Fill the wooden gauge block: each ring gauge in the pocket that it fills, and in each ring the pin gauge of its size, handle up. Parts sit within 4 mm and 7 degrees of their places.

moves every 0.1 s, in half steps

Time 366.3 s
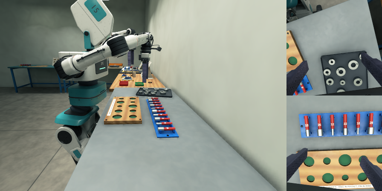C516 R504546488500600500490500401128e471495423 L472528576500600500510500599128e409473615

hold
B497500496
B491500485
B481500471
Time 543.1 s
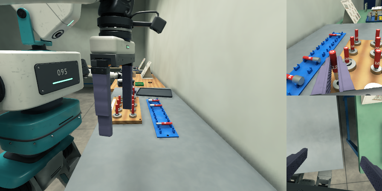C516 R487539327500600500482500402128e440491272 L484569493548528417413500450014e387538514

L490516500
L497506500
hold
hold
hold
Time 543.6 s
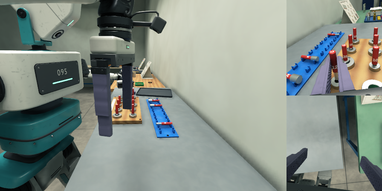C516 R487539327500600500482500402128e440491272 L484571493547527416413500451014e387539514

L501504502
L501508502
L500510500
L500510500e498510497
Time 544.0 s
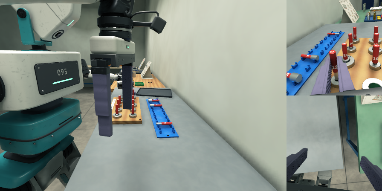C516 R487539327500600500482500402128e440491272 L484572493547527416413500451014e388539514

L500508500
L500510500
L500510500
L500508500
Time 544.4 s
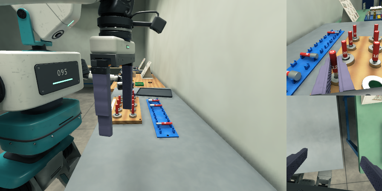C516 R487539327500600500482500402128e440491272 L484574493547527416413500451014e388540513

L500508500
L500510500
L500510500
L500508500
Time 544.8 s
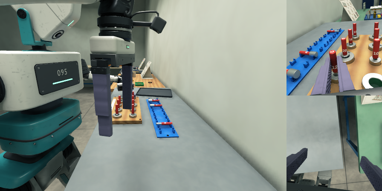C516 R487539327500600500482500402128e440491272 L484576493547527416413500451014e388541513

L500508500
L500508500
L500506500
hold
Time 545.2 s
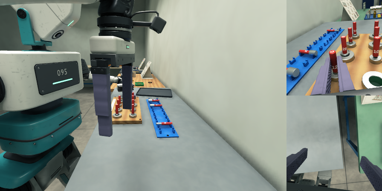C516 R487539327500600500482500402128e440491272 L484577493547527416413500451014e389541514

hold
L500500500
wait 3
L500500500500500500517
hold
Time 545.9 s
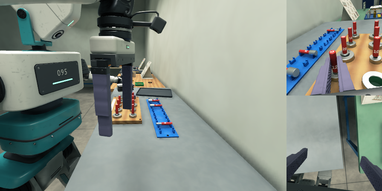C516 R487539327500600500482500402128e440491272 L484577493547527416413500451014e389541514

hold
hold
L500492500
L500474500504500502500
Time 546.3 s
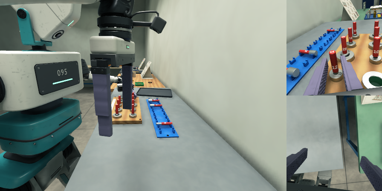C516 R487539327500600500482500402128e440491272 L484577493547527416413500451031e389541514

L500458500509500506500
L498452501517500510500
L501452502523498515500
L512454499521490522500
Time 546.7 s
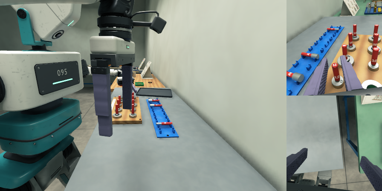C516 R487539327500600500482500402128e440491272 L484567494545541421413500451031e386533514

L522462494517484527500
L530476490516480528500
L536488489514480527500
L539494486514480527500e530472510
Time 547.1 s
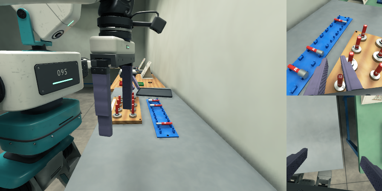C516 R487539327500600500482500402128e440491272 L490561492544560433422490438031e388524515

L541498485513480528500
L539502486513478528500
L539504486516478528500
L538504487516478528500
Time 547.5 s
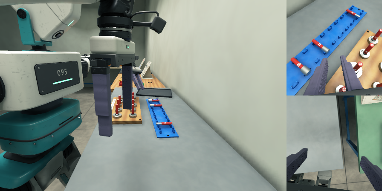C516 R487539327500600500482500402128e440491272 L499561489539576448436482426031e398518518

L538506487514480527500
L538506487514480527500
L537506486516478528500
L537506486516478528500
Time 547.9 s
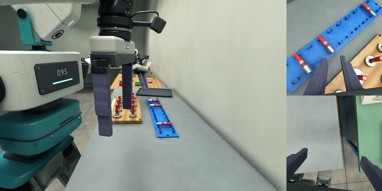C516 R487539327500600500482500402128e440491272 L507563486528588462452479415031e414516520

L537508486516480528500
L537510486516480528500
L537512486516478528500
L534514485516478528500
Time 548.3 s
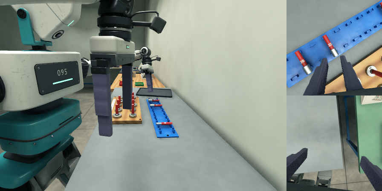C516 R487539327500600500482500402128e440491272 L515565483513596476471481406031e437523517

L532518486516480528500
L531520488514480527500
L528524487516480528500e580508454
L523530488517480527500e570500454
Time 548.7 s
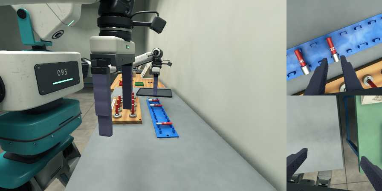C516 R487539327500600500482500402128e440491272 L521569480494599487490487401031e457527507

L520534490517480527500e565492453
L515540494514482527500e556492454
L509540496512484521500e545494463
L503540498509488513500e522500479
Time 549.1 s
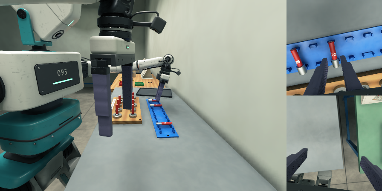C516 R487539327500600500482500402128e440491272 L525577478476597496505498400031e469526498

L503532500505494506500e512498489
L501516502e505496496
L502504499
hold
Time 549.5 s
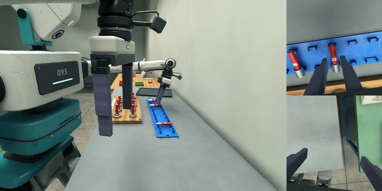C516 R487539327500600500482500402128e440491272 L525582478472596498508500400031e471526496

hold
L500518500
L500534500
L500536500
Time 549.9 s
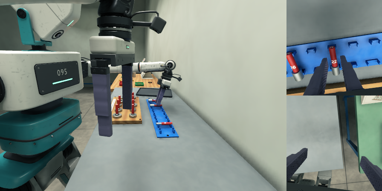C516 R487539327500600500482500402128e440491272 L525584478473596498508500400031e470527496

L500528500
L500516500
hold
L500500500
L500500500500500500477
hold
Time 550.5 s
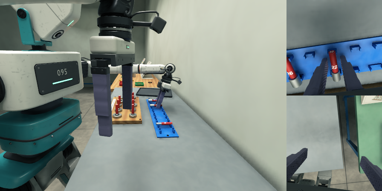C516 R487539327500600500482500402128e440491272 L525589478473596498508500400031e470528496

hold
hold
hold
hold
L500496500
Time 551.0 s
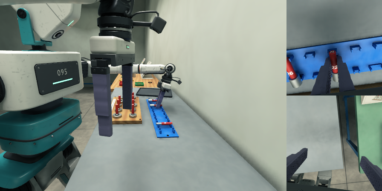C516 R487539327500600500482500402128e440491272 L525589478473596498508500400014e470528496

L500478500
L500460500499502496500
L498450504495506486500
L491450509490510480500
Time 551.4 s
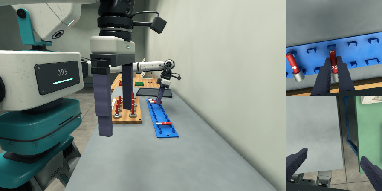C516 R487539327500600500482500402128e440491272 L525582478478597497506498400014e468526499

L488456514487514475500
L484464519487514472500
L479472522486514471500
L475478523486516471500
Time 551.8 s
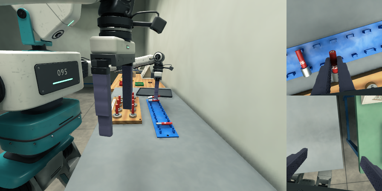C516 R487539327500600500482500402128e440491272 L522574482498599489494489401014e453524510

L473482524486516471500
L472486526486516471500
L470490527486516471500
L470492527486516471500
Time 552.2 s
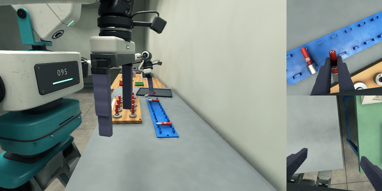C516 R487539327500600500482500402128e440491272 L515571488519596478478483404014e431522518

L470494527486516471500
L469494525486514471500
L469494525488514469500e406498499
L468494528488516469500
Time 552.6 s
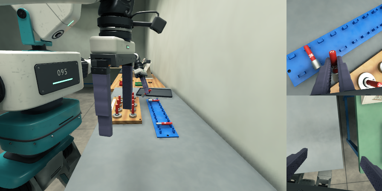C516 R487539327500600500482500402128e440491272 L509570493537587466463480409014e409519520

L468494528486516471500
L468494528487516472500
L467494526489516471500
L466494525488516469500
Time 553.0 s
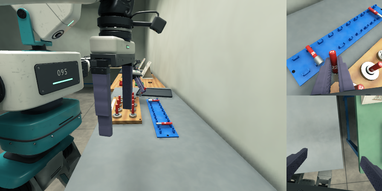C516 R487539327500600500482500402128e440491272 L502569499550573453448482416014e394523517

L467494526488516469500
L466494527486516471500
L464492526486516471500
L464492526488516469500e483550487
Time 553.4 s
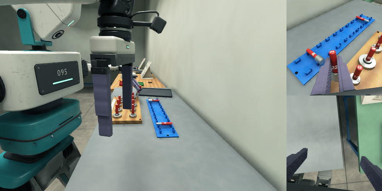C516 R487539327500600500482500402128e440491272 L494567505559554440435487425014e386531514

L464494526489516471500
L464496526489516471500
L464502526490514473500
L466508525490512475500
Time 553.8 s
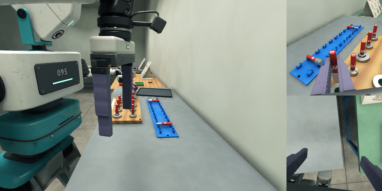C516 R487539327500600500482500402128e440491272 L486566511561535429425496434014e386540513

L474518519494508485500
L485526511497504492500
L492518503499502498500
hold
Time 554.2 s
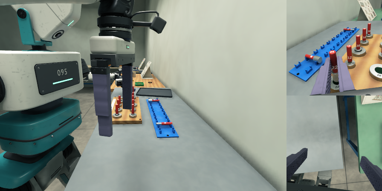C516 R487539327500600500482500402128e440491272 L482571514561527426423500437014e387544512

L500500500
hold
hold
L501504502
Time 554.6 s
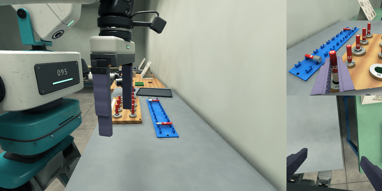C516 R487539327500600500482500402128e440491272 L482571514561528426423500437014e388544512

L501506502
L501508502
L500508500
L500508500
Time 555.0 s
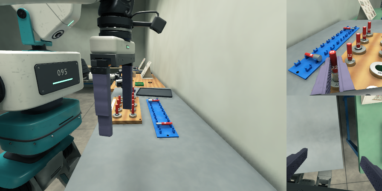C516 R487539327500600500482500402128e440491272 L483572514561527426423500437014e388544512

L500510500
L502510499
L500510500
L500508500
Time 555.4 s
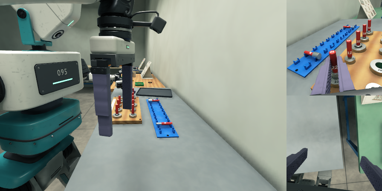C516 R487539327500600500482500402128e440491272 L482575514561527426423500437014e388545512

L500508500
L500510500
L500510500
L500508500
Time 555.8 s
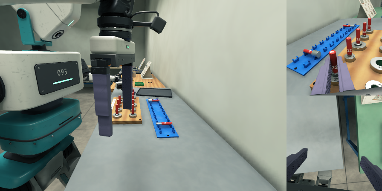C516 R487539327500600500482500402128e440491272 L483577514561527426423500437014e389546512

L500508500
hold
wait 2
L500504500500500500517
hold
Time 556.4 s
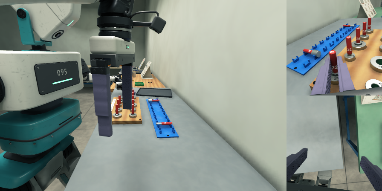C516 R487539327500600500482500402128e440491272 L483577514561527425423500437014e389546512

hold
hold
hold
hold
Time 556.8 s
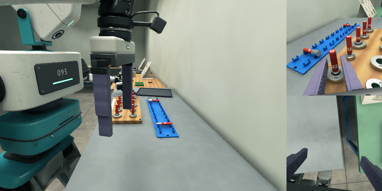C516 R487539327500600500482500402128e440491272 L483578514561527425423500437031e389546512

L500488500501500502500
L500466500504500502500
L500452500509500506500
L498450501518500514500
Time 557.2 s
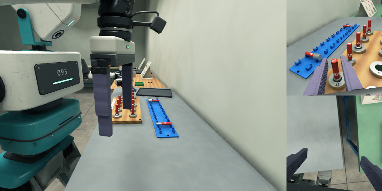C516 R487539327500600500482500402128e440491272 L482570514560533427423500437031e387543513

L503452500521496522500e486456505
L513454498517490527500
L526464496514484529500
L537478493511480529500
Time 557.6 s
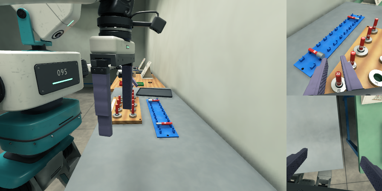C516 R487539327500600500482500402128e440491272 L486562514556555438429493430031e386532514

L541490492511480529500
L542496489511482529500
L543500488514480529500
L545504490514480529500
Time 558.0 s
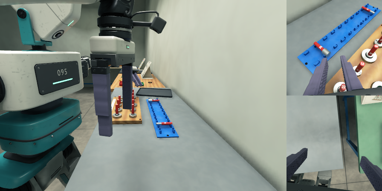C516 R487539327500600500482500402128e440491272 L496561511550573452443486419031e391522517

L543504491512480531500
L542506489512480531500
L542506489513480528500e567488511
L542506489513480528500e576500509
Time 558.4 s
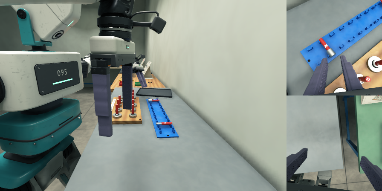C516 R487539327500600500482500402128e440491272 L505562509538586466459483410031e405517519

L540508491512480531500
L539510489512480531500
L539512489512480531500
L539512489514482529500
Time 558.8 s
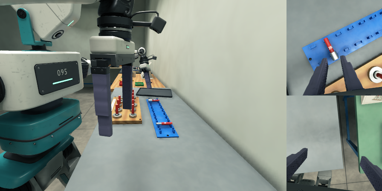C516 R487539327500600500482500402128e440491272 L514564507520596479477484404031e425520519

L537518490514482529500
L535522490514480529500
L532526489514480529500
L526532491514482529500
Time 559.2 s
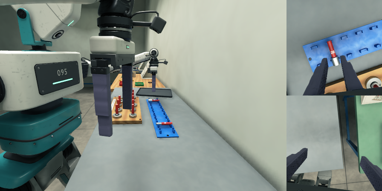C516 R487539327500600500482500402128e440491272 L521570505500600490494490401031e447525513

L521538495514482529500
L515542497513482528500
L506544498512486523500
L500542500508492514500
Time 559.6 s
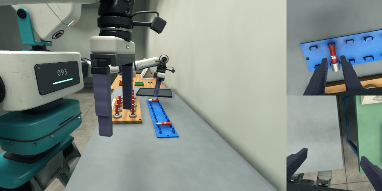C516 R487539327500600500482500402128e440491272 L523579504481598498507499400031e462528504

L498530501505496506500
L500514500
hold
L500500500
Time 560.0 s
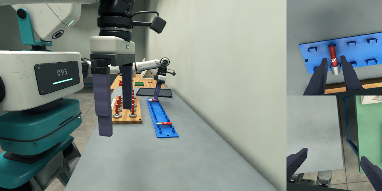C516 R487539327500600500482500402128e440491272 L523582504479598499508500400031e463529503

hold
L500510500
L500526500
L498536501
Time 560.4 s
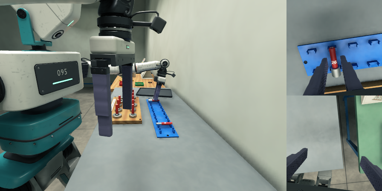C516 R487539327500600500482500402128e440491272 L523585504479598499508500400031e463530503

L498534501
L500522500
hold
hold
L501500502500500500477
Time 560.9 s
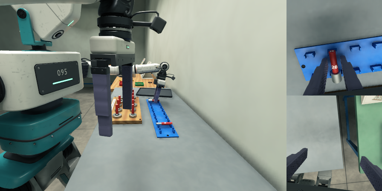C516 R487539327500600500482500402128e440491272 L523589504479598499508500400031e462532503

hold
hold
hold
hold
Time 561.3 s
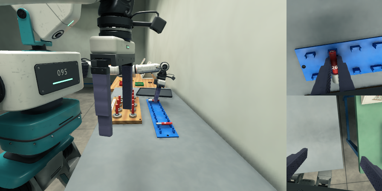C516 R487539327500600500482500402128e440491272 L523589504479598499508500400014e462532503

hold
L499496498
L500478500
L502456499498502497500
L500440497493508490500
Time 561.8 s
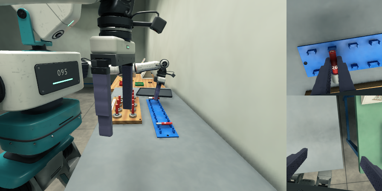C516 R487539327500600500482500402128e440491272 L523583504481598498506499400014e462530503

L499434496488512484500
L495436496484516477500
L489442495484518475500
L483448493483520473500
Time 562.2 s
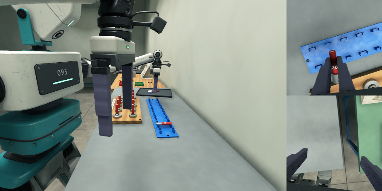C516 R487539327500600500482500402128e440491272 L522570503498599488492488401014e453527510

L477452492481520474500
L470458492481520474500
L464462491481520474500
L456466490481520474500
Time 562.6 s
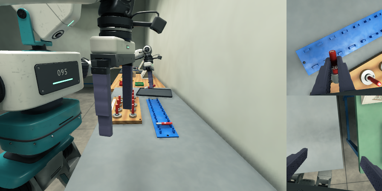C516 R487539327500600500482500402128e440491272 L516562501513596476476480405014e436523517

L453470490481518474500
L451476491482518476500e405478512
L451482491482520476500
L450486489481520474500
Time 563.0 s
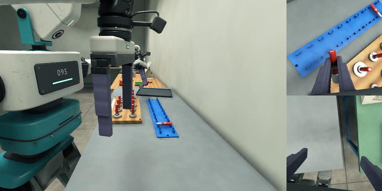C516 R487539327500600500482500402128e440491272 L504556499529587459456474414014e415517520

L449488490481520474500
L446488490481520474500
L446490490482520476500
L446492490482520476500
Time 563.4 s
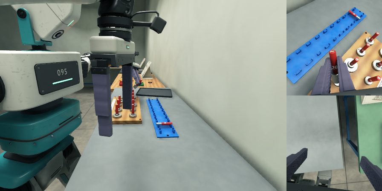C516 R487539327500600500482500402128e440491272 L493554497537573443439473425014e397517518

L446494490483520473500
L444498491483520473500
L444500491482520476500
L444502491482520476500
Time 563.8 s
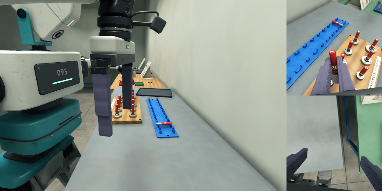C516 R487539327500600500482500402128e440491272 L482554495541559430426477437014e385523514

L446506490484520475500e469542485
L447512492484520475500e474546484
L448518493484520475500
L453524492484520475500
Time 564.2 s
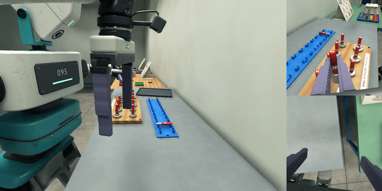C516 R487539327500600500482500402128e440491272 L469557493540538417413488453014e378532511

L457532492484520475500
L465540493485520476500
L472548496486518481500
L483548497491512487500e514518502
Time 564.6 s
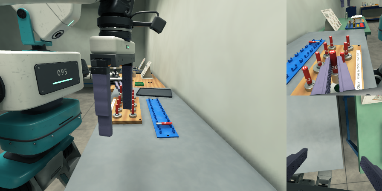C516 R487539327500600500482500402128e440491272 L462566492533522408406499466014e379541509

L493540497e509498506
L499524498e504490505
L500508500502500499500
hold
